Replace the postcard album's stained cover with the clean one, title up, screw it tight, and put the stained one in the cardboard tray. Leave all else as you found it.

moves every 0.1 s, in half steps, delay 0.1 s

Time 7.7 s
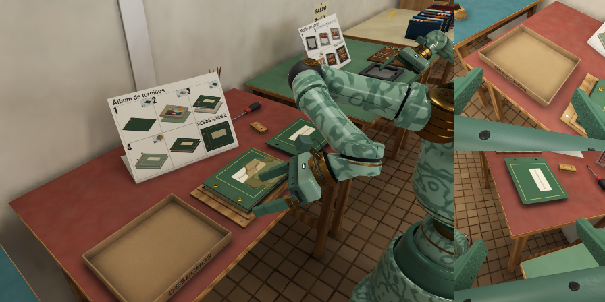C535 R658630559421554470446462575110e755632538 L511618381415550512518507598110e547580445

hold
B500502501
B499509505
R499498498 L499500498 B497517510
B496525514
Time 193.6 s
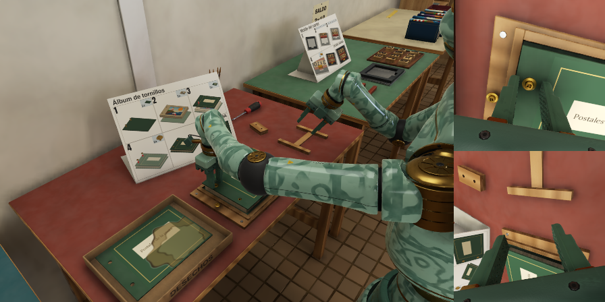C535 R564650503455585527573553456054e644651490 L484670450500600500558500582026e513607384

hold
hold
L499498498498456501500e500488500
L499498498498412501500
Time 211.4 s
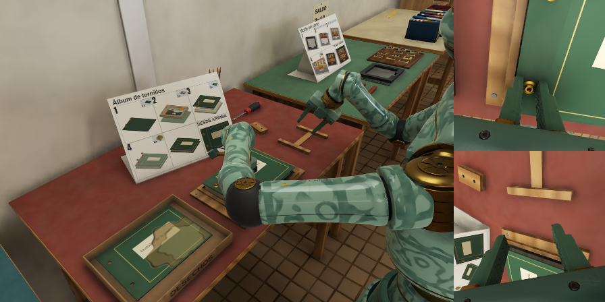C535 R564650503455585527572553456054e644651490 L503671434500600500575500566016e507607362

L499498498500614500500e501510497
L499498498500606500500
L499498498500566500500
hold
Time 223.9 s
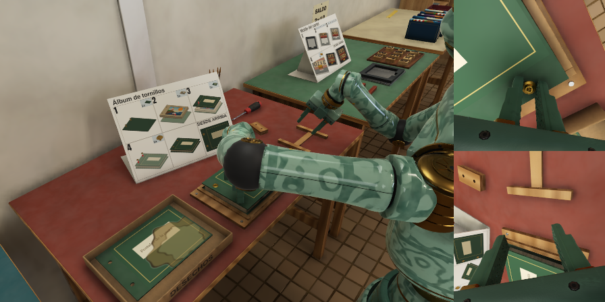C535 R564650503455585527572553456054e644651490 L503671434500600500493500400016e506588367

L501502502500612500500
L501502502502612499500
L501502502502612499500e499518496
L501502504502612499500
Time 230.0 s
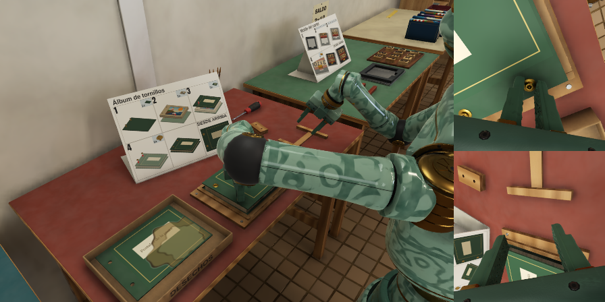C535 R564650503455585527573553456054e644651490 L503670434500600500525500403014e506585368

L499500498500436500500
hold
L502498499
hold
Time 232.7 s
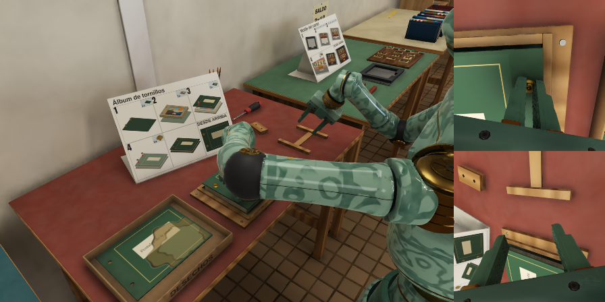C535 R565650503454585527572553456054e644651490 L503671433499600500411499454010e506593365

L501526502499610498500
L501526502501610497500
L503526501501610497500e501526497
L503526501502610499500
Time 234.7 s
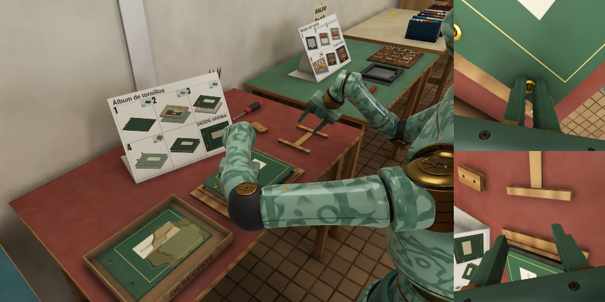C535 R565650503455585527572553456054e644651490 L503671434500600500596501472010e507609362

L499498496497502499516
hold
L501498497500500500500
hold
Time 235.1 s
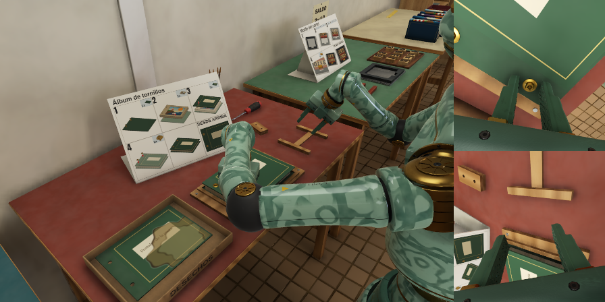C535 R564650503455585527572553456054e643651490 L503670434500600500595500469026e507609362

L500500500500492500500
L500500500500454500500
L500500500500412500500
L501500497500392500500
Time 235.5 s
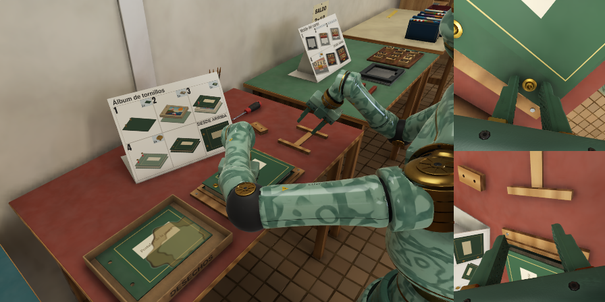C535 R564650503455585527572553456054e643651490 L503670434500600500599500483026e507609362

L502498499500396500500
L502500499500434500500
L500500500500476500500
hold
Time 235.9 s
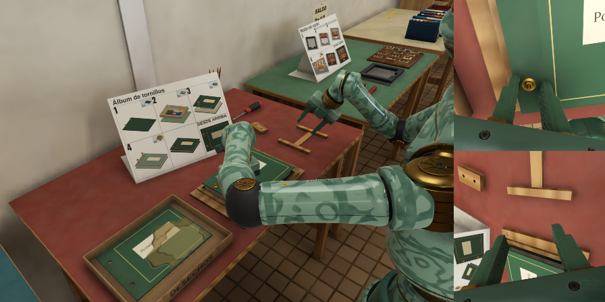C535 R564650503455585527572553456054e643651490 L503670434500600500587500549026e506606362

L500498500500500500500
hold
hold
L501492497500498500500
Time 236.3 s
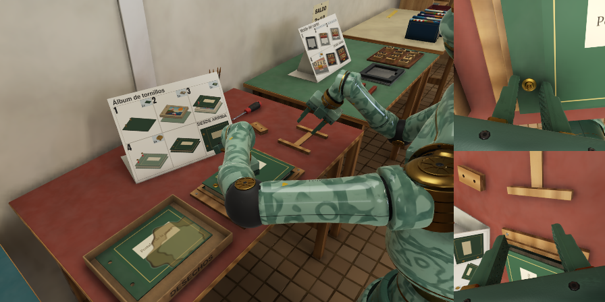C535 R564650503455585527573553456054e643651490 L503670434500600500586500550026e506606362

L499482498501496502540
L496466495504492505500
L493454490509490510500
L486446481515486516500
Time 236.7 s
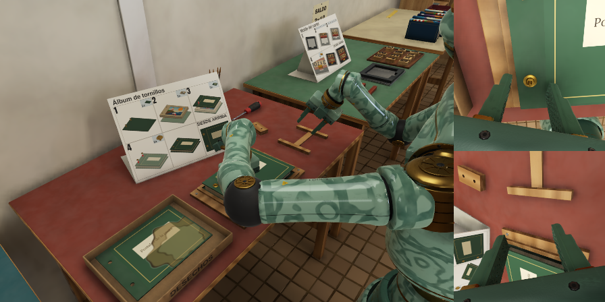C535 R564650503455585527573553456054e643651490 L502666433498600501585501553058e506604360

L479444473521484521500e493468437
L474446464524486524500
L471450459526486523500
L470454457525486521500
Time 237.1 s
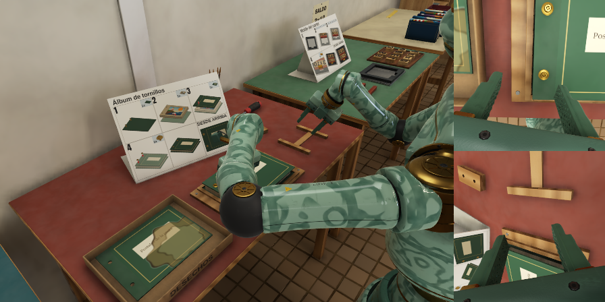C535 R564650503455585527572553456054e643651490 L498655428483597515578504562066e504598347

L472458456524488522500
L479466467518492517500
L487478479512494511500
L493490492
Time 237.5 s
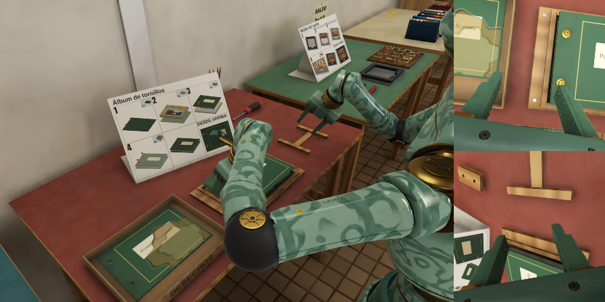C535 R564650503455585527572553456054e644651490 L492646419467590529572504569066e507597331

hold
hold
hold
hold
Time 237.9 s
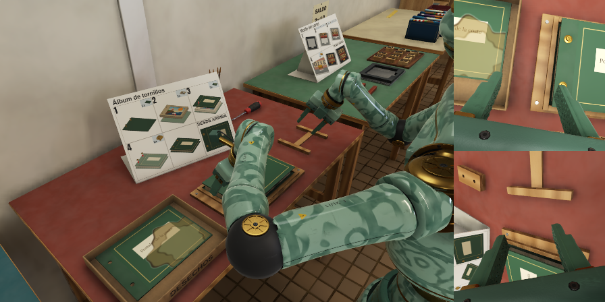C535 R564650503455585527573553456054e643651490 L491645418464588531571504570066e507597329

hold
hold
hold
hold
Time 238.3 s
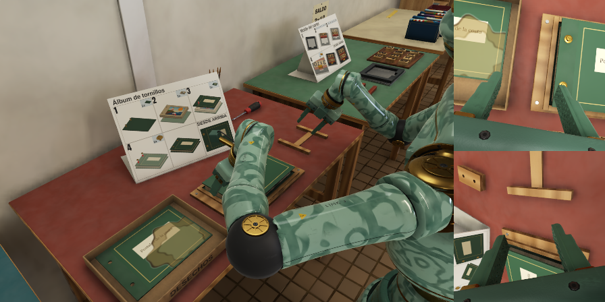C535 R564650503455585527573553456054e643651490 L491645418464588531571504570066e507597329

hold
hold
hold
hold
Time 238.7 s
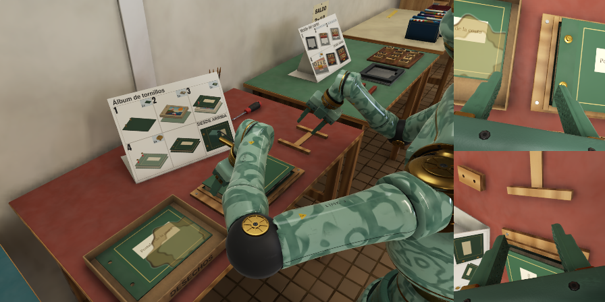C535 R564650503455585527573553456054e643651490 L491645418464588531571504570066e507597329

done
